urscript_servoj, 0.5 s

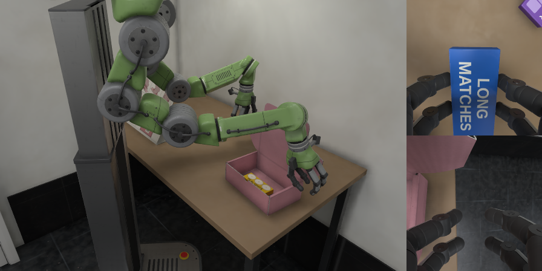R joints -1 -27 75 51 149 95 -155, 549 -200 923, 35 -4 -94, 57 -79 24, 24, tips 18 -20 147, 18 20 146, -18 20 147, -18 -20 147. L joints 15 -21 53 75 128 136 -23, 429 295 901, -1 1 -100, 73 69 0, 45, tips 18 30 146, 18 -31 146, -18 -30 146, -18 30 146. Torso joints 793. Base. Camera 170 -972 1541, 5 87 -49, 100 -6 0
servoj([-0.0171, -0.4711, 1.3145, 0.8940, 2.5980, 1.6551, -2.7078]) # right
rq_move(207) # right
set_thumb([0.018, -0.020, 0.147]) # right
set_index([0.018, 0.020, 0.146]) # right
set_middle([-0.018, 0.020, 0.147]) # right
set_ring([-0.018, -0.020, 0.147]) # right
servoj([0.2635, -0.3713, 0.9329, 1.3027, 2.2304, 2.3808, -0.4063]) # left
rq_move(165) # left
set_thumb([0.018, 0.030, 0.146]) # left
set_index([0.018, -0.031, 0.146]) # left
set_middle([-0.018, -0.030, 0.146]) # left
set_ring([-0.018, 0.030, 0.146]) # left
set_torso([0.793])
set_base([0.000, 0.000, 0.0000])

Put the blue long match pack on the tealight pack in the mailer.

servoj([-0.0168, -0.4694, 1.3135, 0.8928, 2.5990, 1.6547, -2.7080]) # right
set_index([0.018, 0.020, 0.147]) # right
servoj([-0.0164, -0.6336, 0.9411, 1.5779, 2.2174, 2.4153, -0.2288]) # left
rq_move(195) # left
set_thumb([0.018, 0.021, 0.144]) # left
set_index([0.018, -0.018, 0.143]) # left
set_middle([-0.018, -0.017, 0.143]) # left
set_ring([-0.018, 0.018, 0.143]) # left
set_base([0.000, 0.000, 0.0001])
